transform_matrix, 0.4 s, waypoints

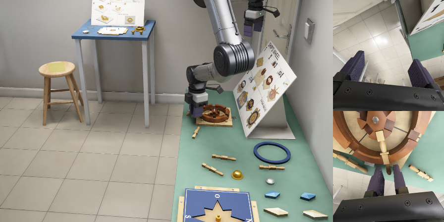R 56 -160 46, 0 0 -100, 49 -87 0, 22. L 320 240 279, 0 -1 -100, -56 -83 1, 94. Base. Camera 28 -1455 770, -6 87 -49, 100 7 0
right matrix: 0.873 0.487 -0.002 0.056 0.487 -0.873 0.000 -0.160 -0.002 -0.001 -1.000 0.046; gripper: 0.022
left matrix: 0.828 -0.561 -0.002 0.320 -0.561 -0.828 -0.006 0.240 0.002 0.007 -1.000 0.279; gripper: 0.094
base: 0.000 0.000 0.000

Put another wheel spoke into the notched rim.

right matrix: 0.626 0.780 -0.002 0.040 0.780 -0.626 -0.001 -0.120 -0.002 -0.001 -1.000 0.062
left matrix: 0.828 -0.561 -0.002 0.320 -0.561 -0.828 -0.007 0.240 0.002 0.007 -1.000 0.279
